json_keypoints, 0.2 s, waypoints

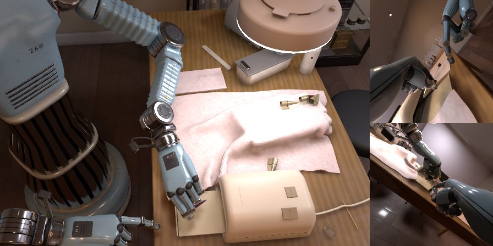R 565 -108 31, 15 14 -98, 70 68 21, 0, tips 34 119 86, 32 166 127, 6 62 69, -9 58 63, -21 58 56. L 646 37 59, 46 6 -89, -72 61 -33, 0, tips 19 -78 126, 18 -96 126, 7 -63 81, -10 -65 57, -22 -63 51. Camera 831 -202 813, -39 46 -80, 76 64 0
{"right": {"points": [547.6, -124.9, 148.6, 558.5, -114.5, 29.1, 572.5, -100.9, 33.3], "thumb": [34.3, 119.3, 85.6], "index": [31.7, 166.4, 126.8], "middle": [6.0, 62.4, 68.9], "ring": [-9.2, 58.2, 62.9], "little": [-21.1, 58.0, 56.5]}, "left": {"points": [591.0, 29.3, 165.2, 638.7, 42.7, 55.5, 653.2, 30.6, 62.1], "thumb": [19.0, -77.7, 125.8], "index": [17.8, -95.7, 126.1], "middle": [6.5, -63.2, 81.0], "ring": [-10.0, -64.9, 57.5], "little": [-22.0, -62.6, 50.8]}}

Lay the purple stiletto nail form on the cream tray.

{"right": {"points": [547.6, -124.6, 148.6, 558.5, -114.1, 29.2, 572.5, -100.5, 33.3], "thumb": [34.8, 119.9, 84.9], "index": [31.6, 166.1, 127.4], "middle": [6.1, 62.9, 68.8], "ring": [-9.6, 58.7, 62.4], "little": [-20.4, 58.0, 56.6]}, "left": {"points": [596.6, 29.2, 144.7, 644.8, 42.2, 35.1, 659.2, 30.1, 41.8], "thumb": [17.4, -85.5, 122.2], "index": [19.7, -86.3, 123.5], "middle": [7.5, -63.0, 76.3], "ring": [-10.4, -65.3, 57.4], "little": [-21.4, -62.6, 50.5]}}
